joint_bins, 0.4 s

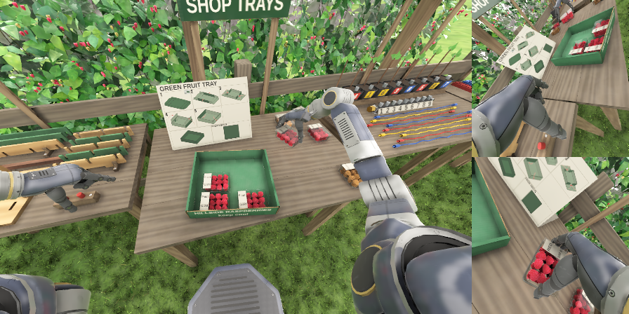R joints 44 67 -51 66 66 -77 -25, 627 -296 123, 1 0 -100, 85 53 0, 96, tips 15 -16 122, 21 109 123, 4 107 125, -12 107 121, -28 102 104. L joints 104 84 -83 100 121 -69 -54, 377 387 163, 10 -10 -99, -70 70 -14, 72, tips 15 12 123, 15 -105 124, 6 -44 75, -10 -40 67, -22 -39 60. Torso joints 521. Base. Head -6 49. Camera 111 -8 580, 66 -7 -75, -10 -100 0

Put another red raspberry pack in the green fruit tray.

134 117 119 166 150 110 105 249 128 127 128 129 127 128 128 128 128 128 128 128 128 128 128 128 128 128 128 128 128 128 192 128 128 128 128 128 128 128 128 128 128 128 128 128 128 128 128 128 128 128 128 128
